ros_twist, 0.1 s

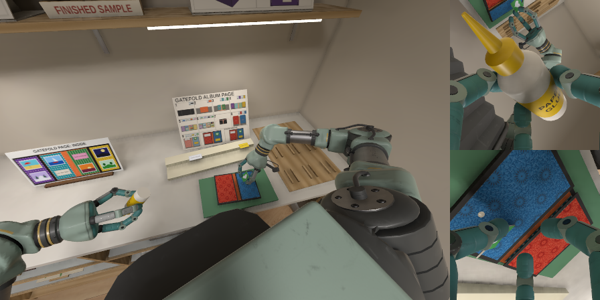R 367 -303 66, -9 44 -89, 3 90 44, 36, tips 0 -26 147, 23 13 146, -23 13 147. L 359 106 257, 4 -94 -34, 99 0 12, 35, tips 0 34 146, 18 -11 144, -17 -13 144. Base. Head -29 49. Camera 93 -38 686, 58 -31 -75, -48 -88 0

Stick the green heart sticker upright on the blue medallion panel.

right_twist: {linear: {x: -0.011, y: -0.014, z: -0.018}, angular: {x: -0.21, y: 0.17, z: 0.00}}
right_gripper: {position: 0.036}
right_thumb: {thumb_x: 0.000, thumb_y: 0.000, thumb_z: 0.000}
right_index: {index_x: 0.000, index_y: 0.000, index_z: 0.000}
right_middle: {middle_x: 0.000, middle_y: 0.000, middle_z: 0.000}
left_twist: {linear: {x: 0.000, y: 0.000, z: 0.000}, angular: {x: 0.00, y: 0.00, z: 0.00}}
left_gripper: {position: 0.020}
left_thumb: {thumb_x: 0.000, thumb_y: 0.000, thumb_z: 0.000}
left_index: {index_x: 0.000, index_y: 0.000, index_z: 0.000}
left_middle: {middle_x: 0.000, middle_y: 0.000, middle_z: 0.000}
cmd_vel: {linear: {x: 0.000, y: 0.000}, angular: {z: 0.00}}
head: {pan: 0.00, tilt: 0.00}
